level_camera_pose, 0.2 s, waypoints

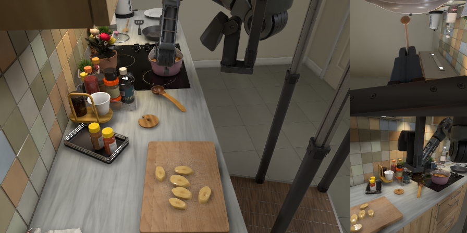R -48 512 1211, -4 19 98, -98 19 -8, 4. Camera 1604, 0 62 79, 100 0 0
R488628553496519598402519492004

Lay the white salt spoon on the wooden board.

R487623543496524597412545485000
